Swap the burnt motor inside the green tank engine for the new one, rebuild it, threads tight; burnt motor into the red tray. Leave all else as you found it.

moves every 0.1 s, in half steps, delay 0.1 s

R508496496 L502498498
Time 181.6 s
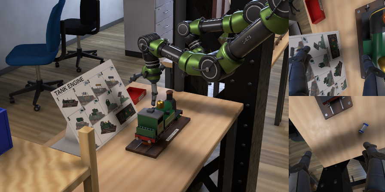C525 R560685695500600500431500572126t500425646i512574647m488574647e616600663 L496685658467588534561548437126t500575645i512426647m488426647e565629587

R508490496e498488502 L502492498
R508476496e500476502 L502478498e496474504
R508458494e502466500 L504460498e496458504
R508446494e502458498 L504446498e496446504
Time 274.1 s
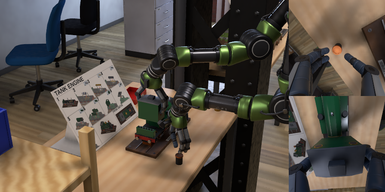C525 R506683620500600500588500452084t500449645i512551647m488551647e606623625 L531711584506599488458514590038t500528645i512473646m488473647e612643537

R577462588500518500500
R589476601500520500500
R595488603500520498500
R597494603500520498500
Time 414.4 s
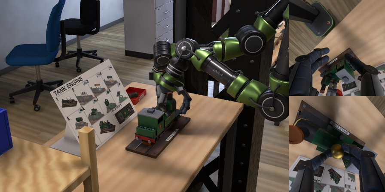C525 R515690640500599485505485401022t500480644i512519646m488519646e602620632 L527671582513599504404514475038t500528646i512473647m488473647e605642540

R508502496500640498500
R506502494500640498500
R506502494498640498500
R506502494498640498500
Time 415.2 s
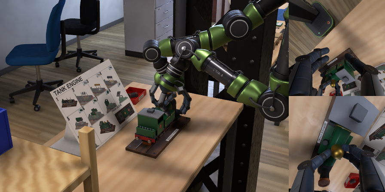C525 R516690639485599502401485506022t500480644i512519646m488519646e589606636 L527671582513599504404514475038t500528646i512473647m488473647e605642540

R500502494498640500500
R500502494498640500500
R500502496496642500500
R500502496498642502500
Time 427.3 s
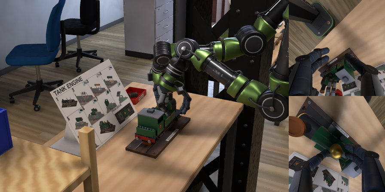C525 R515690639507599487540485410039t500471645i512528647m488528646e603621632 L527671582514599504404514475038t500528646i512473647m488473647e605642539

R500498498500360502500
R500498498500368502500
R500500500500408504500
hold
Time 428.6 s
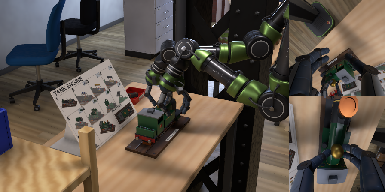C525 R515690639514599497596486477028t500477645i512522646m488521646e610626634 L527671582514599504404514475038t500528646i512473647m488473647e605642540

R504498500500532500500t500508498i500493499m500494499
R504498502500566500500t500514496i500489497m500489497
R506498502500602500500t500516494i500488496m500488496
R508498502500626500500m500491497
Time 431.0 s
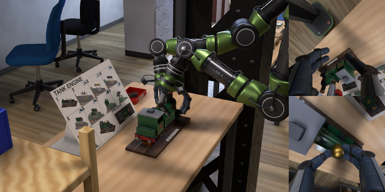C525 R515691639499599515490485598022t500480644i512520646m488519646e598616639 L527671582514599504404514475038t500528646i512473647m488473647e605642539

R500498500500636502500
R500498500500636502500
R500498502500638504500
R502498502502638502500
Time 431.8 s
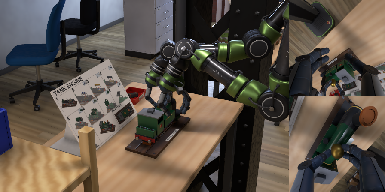C525 R515691639514599501598486516022t500480644i512520646m488519646e610626636 L527671582514599504404514475038t500528646i512473647m488473647e605642539

hold
hold
R504498500502494500500t500510497i500491497m500492498
R504498500502482500500t500503499i500497499m500497499
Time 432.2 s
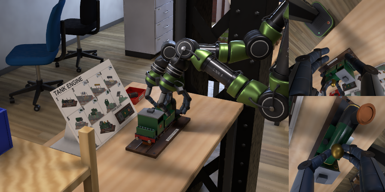C525 R515691639514599501598486513022t500480644i512520646m488519646e611627636 L527671582514599504404514475038t500528646i512473647m488473647e605642540

R506498498502444498500t500499500i500501500m500501500
R506498498502404498500t500498500i500502500m500502500
R506498496500374498500t500498500i500503500m500504500
R506498498498364500500t500497500i500504500m500505500
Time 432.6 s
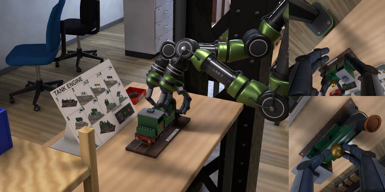C525 R515691639513599508586485548027t500477645i512522646m488520646e610626636 L527671582514599504404514475038t500528646i512473647m488473647e605642539

R504498498498362500500t500495500i500505500m500506500
R504498498498360500500
R504498498498360500500i500503500m500504500
R506496500498360500500m500502501
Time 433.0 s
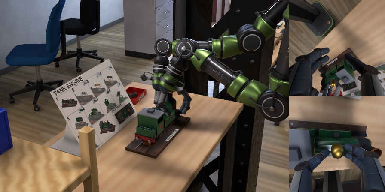C525 R515691639504599515522485596037t500472645i512527646m488526646e604621639 L527671582514599504404514475038t500528646i512473647m488473647e605642539

R506496500498362500500
R506496500498362498500
R506498500500362498500
R506498502500362498500
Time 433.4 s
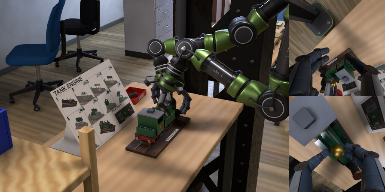C525 R516691639492599512443485581039t500471645i512528646m488528647e596614639 L527671582514599504404514475038t500528646i512473647m488473647e605642539

R506498502500362498500t500499501
R506496502500362498500
R506496502500360498500
R506496502500360498500
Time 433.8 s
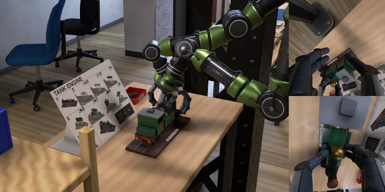C525 R516691639486599502402486511040t500470646i512528646m488528647e589607637 L527671582514599504404514475038t500528646i512473647m488473647e605642539

R504496504500360500500
R502498504500362500500
R502498504502362500500
R502498502502362500500
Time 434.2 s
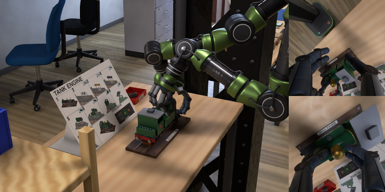C525 R515691640489599490426485434040t500470646i512528646m488528647e592610633 L527671582514599504404514475038t500528646i512473647m488473647e605642539

R502498502502360500500
R502498500502360500500
R500498502502362500500
R500500500500362500500
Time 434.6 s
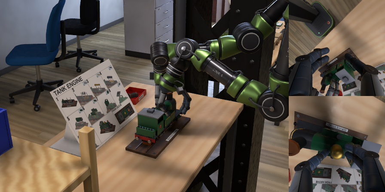C525 R515690640501599486500486401040t500470646i512528646m488528647e600618632 L527671582514599504404514475038t500528646i512473647m488473647e605642539

R500500500500362502500
R500500500500362502500
R500498498500362502500
R500498498500370502500
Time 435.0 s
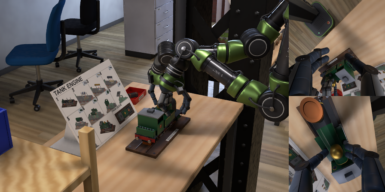C525 R515691639511599491574485434040t500470646i512528646m488528647e607624633 L527671582514599504404514475038t500528646i512473647m488473647e605642540

R500498500500408502500
R502498502500452502500
R502498500
hold
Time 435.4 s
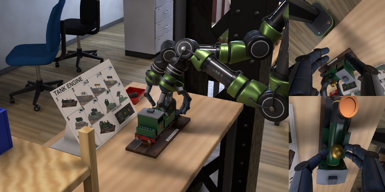C525 R515690640514599498597486479040t500470646i512528646m488528647e610626634 L527671582514599504404514475038t500528646i512473647m488473647e605642540

hold
R502498500498502500500t500505500i500496500m500496500
Rt500509500i500493500m500493500
R502498502498504502500t500505498i500497499m500496499
R504498500500508502500t500503500i500498500m500497500
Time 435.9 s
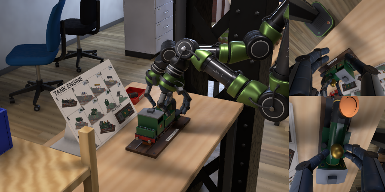C525 R515690639514599497597486479033t500474646i512525646m488525647e610626634 L527671582514599504404514475038t500528646i512473647m488473647e605642540

R504498500500518500500t500505500i500496500m500495500
R504498500500532500500t500504501
R504500502500566500500t500499500i500496500m500496500
R506500502500602500500t500504499i500499500
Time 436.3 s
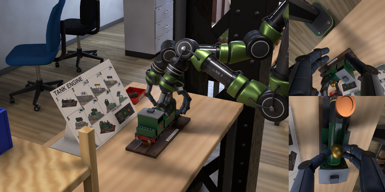C525 R515690639513599495594486469025t500478646i512521646m488520647e610626634 L527671582514599504404514475038t500528646i512473647m488473647e605642540

R506500504500626498500t500511496i500495498m500494498
R506498504500634500500t500518493i500492497m500491496
R508498502500636500500t500519493i500490497m500489496
R508498500502638498500i500490497
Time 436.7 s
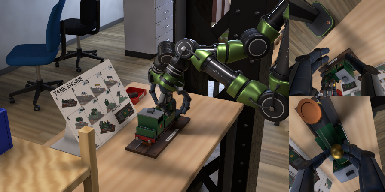C525 R515691640508599487555485418023t500478645i512519646m488519646e607624633 L527671582514599504404514475038t500528646i512473647m488473647e605642539

R510496499500638498500m500488496
R510496499500638498500
R508496496500636498500
R508496496500636496500
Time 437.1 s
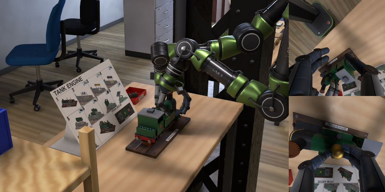C525 R515691640495599486476485404022t500479645i512519646m488519646e599618632 L527671582514599504404514475038t500528646i512473647m488473647e605642539

R508496494498636498500
R508496494498636498500
R506496494498636498500
R506496494498636498500
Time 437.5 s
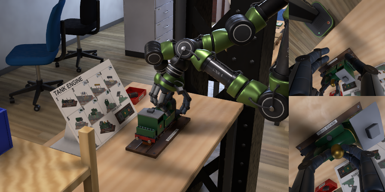C525 R516691640487599493413485453022t500479645i512519646m488519646e591609634 L527671582514599504404514475038t500528646i512473647m488473647e605642539

R504496494498638498500
R504496494498638500500
R502496494498636500500
R502496494498636500500
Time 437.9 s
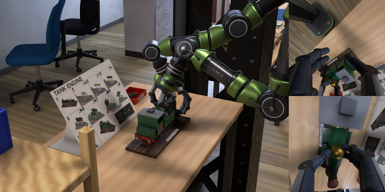C525 R516691639487599505406486532022t500480645i512520646m488519646e590607637 L527671582514599504404514475038t500528646i512473647m488473647e605642539

R500498496498636500500
R500498496498638500500
R500496498498636500500
R500496498498636500500
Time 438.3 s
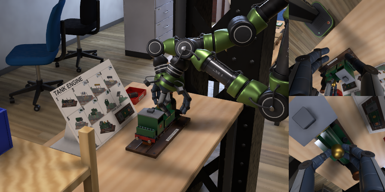C525 R515691639494599513460486591022t500480645i512520646m488520646e596614639 L527671582514599504404514475038t500528646i512473647m488473647e605642539

R500498500498636500500
R500498500500638500500
R500496502500638502500
R502498502502636502500
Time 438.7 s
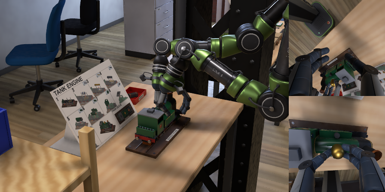C525 R515691639507599512540486591022t500480645i512520646m488520646e604622639 L527671582514599504404514475038t500528646i512473647m488473647e605642539

R502498502502636502500
R502498502500628502500
R502496502500590502500
R504496500502546502500t500515495i500488496m500487495
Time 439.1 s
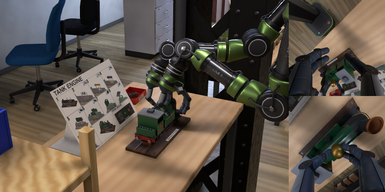C525 R514691639514599504593486533022t500480645i512520646m488519646e610626637 L527671582514599504404514475038t500528646i512473647m488473647e605642539

R504496500502516500500
hold
hold
hold
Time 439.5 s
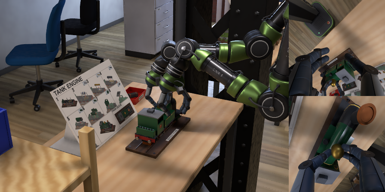C525 R514691639513599500598487512022t500480645i512520646m488519646e611627636 L527671582514599504404514475038t500528646i512473647m488473647e605642539

R504496500502494500500t500512496i500492497m500490497
R504496500502482500500t500504499i500497499m500497499
R504498498502444500500t500499500i500501500m500501500
R504498498502404498500t500498500i500502500m500502500
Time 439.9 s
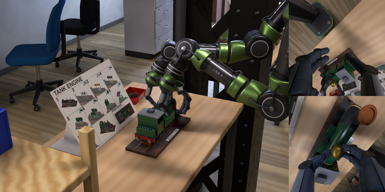C525 R515691639513599502597487518024t500479646i512520646m488519646e611627636 L527671582514599504404514475038t500528646i512473647m488473647e605642539

R506498496502378500500t500497500i500503500m500504500
R506498498500368500500t500496500i500504500m500505500
R506498498498366500500t500494500i500506500m500506500
R504498500498364500500m500505500
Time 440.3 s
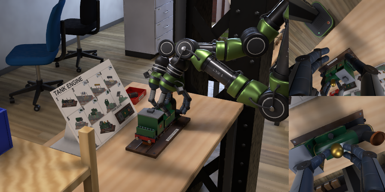C525 R515691639509599511562486577032t500475646i512524646m488524646e608625638 L527671582514599504404514475038t500528646i512473647m488473647e605642539

R504498498498364500500i500503500
R506498498498364500500
R506498500500366500500
R506498500500366500500
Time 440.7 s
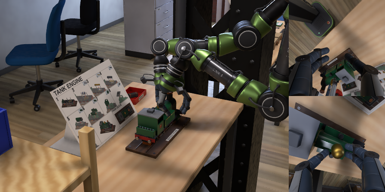C525 R515691639498599514485486598039t500471646i512528646m488528646e600618639 L527671582514599504404514475038t500528646i512473647m488473647e605642539

R506498500500366500500
R508498502500364500500
R506496502500364500500
R506496502500366498500
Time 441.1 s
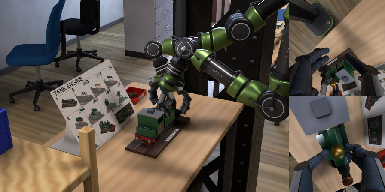C525 R516691639487599508418485556040t500471646i512528646m488528646e592610638 L527671582514599504404514475038t500528646i512473647m488473647e605642539

R504496502500366498500
R506498502500366498500
R504496504500366500500
R504498504502366500500
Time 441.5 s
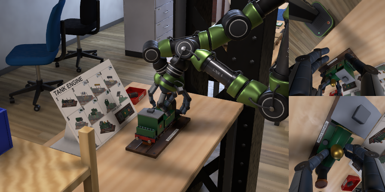C525 R515691640486599496403486479040t500471646i512528646m488528646e589606636 L527671582514599504404514475038t500528646i512473647m488473647e605642539

R502496502502364502500
R502498502502364500500
R502500504502364502500
R500500502502366502500
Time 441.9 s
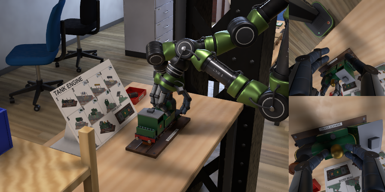C525 R515691640493599487449485415040t500471646i512528646m488528646e594613633 L527671582514599504404514475038t500528646i512473647m488473647e605642539

R500500502502366502500
R500500500500366502500
R500498500500364502500
R500498500500364502500
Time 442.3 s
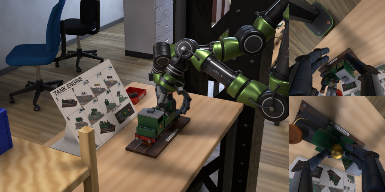C525 R515691640504599486527485405040t500471646i512528646m488528646e602620632 L527671582514599504404514475038t500528646i512473647m488473647e605642540

R500498498502366502500
R500498498502374502500
R500498500500412504500
R500498502500454504500
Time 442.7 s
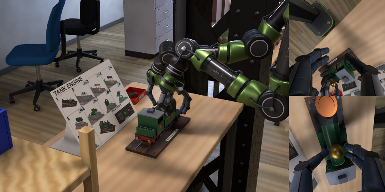C525 R515691639513599493587485452040t500471646i512528646m488528646e609625633 L527671582514599504404514475038t500528646i512473647m488473647e605642540

hold
hold
hold
R502498500500502498500t500505500i500496500m500496500
Rt500511500i500489500m500489500
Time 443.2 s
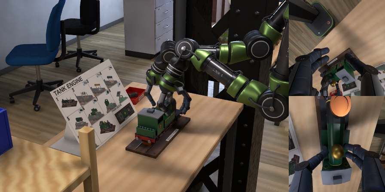C525 R515691640512599495592487463040t500471646i512528646m488528646e610626634 L527671582514599504404514475038t500528646i512473647m488473647e605642540

R502498498500504498500t500505499i500497500m500497500
R504498498500506500500t500503500i500498500m500498500
R504498500500516500500t500502500i500499500m500499500
R504498500500532500500t500509498i500493499m500493499
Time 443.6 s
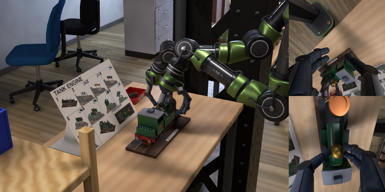C525 R514691640513599494591486461028t500477646i512523647m488522647e610626634 L527671582514599504404514475038t500528646i512473647m488473647e605642540

R506498502500566500500t500514495i500489497m500489497
R506498502500598500500t500515495i500489497m500490497
R508498502500620500500t500515494m500491497
R508498502500628498500t500517493i500489496m500490496
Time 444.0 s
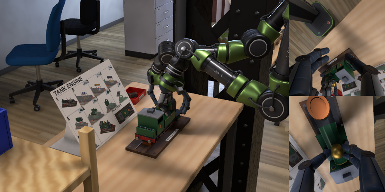C525 R515691640510599489567485427023t500479645i512520646m488519646e608625633 L527671582514599504404514475038t500528646i512473647m488473647e605642539

R510498501502630498500t500516494
R510498501502630498500
R510498499502630498500m500490497
R510498499500630498500
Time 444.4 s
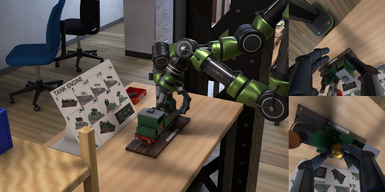C525 R515691640499599485496485401023t500479645i512520646m488519646e602620632 L527671582514599504404514475038t500528646i512473647m488473647e605642539

R510498497500630498500
R508498496500630498500
R508498494500630498500
R508496494500630498500
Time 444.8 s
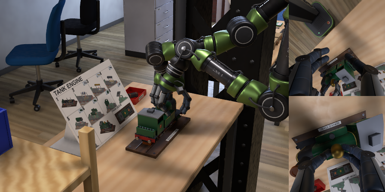C525 R515691640489599490427485433023t500479645i512520646m488519646e594612633 L527671582514599504404514475038t500528646i512473647m488473647e605642539

R506496494498630498500
R506498494498628498500
R504496492498628498500
R504496492498630498500
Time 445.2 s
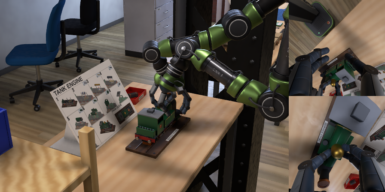C525 R516691640486599501401486504023t500479645i512520646m488519646e589606636 L527671582514599504404514475038t500528646i512473647m488473647e605642539

R502498494498630500500
R502498494498622500500
R502498498500586500500t500514495m500487495
R504498500498546500500
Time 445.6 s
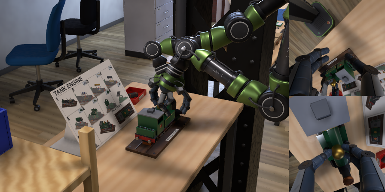C525 R515691639491599510431486571022t500481644i512519646m488521647e591609638 L527671582514599504404514475038t500528646i512473647m488473647e605642539

hold
hold
hold
R504498500502520500500
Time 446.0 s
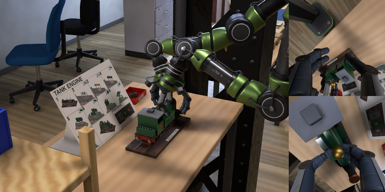C525 R515691638492599510439487578022t500481644i512519646m488522647e593611639 L527671582514599504404514475038t500528646i512473647m488473647e605642539

R504498500502542500500t500512496m500485495
R502498500502574500500
R502498502500590500500
R506498502500572500500
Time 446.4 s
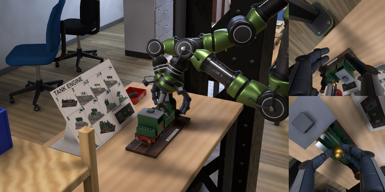C525 R515691638494599512457487589022t500481644i512519646m488522647e595613639 L527671582514599504404514475038t500528646i512473647m488473647e605642539

R510498503500540500500i500493498m500483494
hold
hold
hold
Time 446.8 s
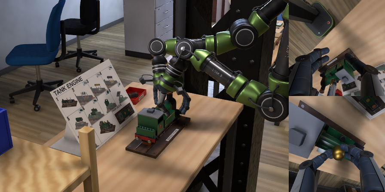C525 R514691638498599513486487598021t500481644i512516645m488523647e598616640 L527671582514599504404514475038t500528646i512473647m488473647e605642539

Rt500509497i500497499m500486496
R512496503t500503499i500499500m500495499
Rt500499500i500501500m500501500
R512492503t500498500i500502500m500502500
R512478503t500497500i500503500m500503500
R512460503500502500500t500496500i500502499m500504500
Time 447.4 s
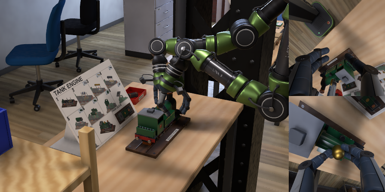C525 R514690638499599513486487598025t500479645i512519646m488525647e598616640 L527671582514599504404514475038t500528646i512473647m488473647e605642539

R522438509500508500500t500492500i500507499m500505499
R537426516500516500500i500508500m500503500
R567434530502528500500t500495501m500501500
R592450539502536500500
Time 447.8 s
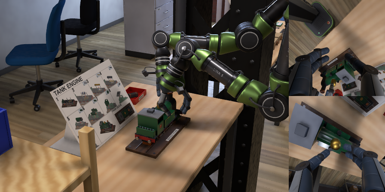C525 R517683639499599513489487599035t500474645i512524646m488529647e603620640 L527671582514599504404514475038t500528646i512473647m488473647e605642539

R610468546500542500500
R618476548500546500500
R618484548500548498500
R618486548500548498500
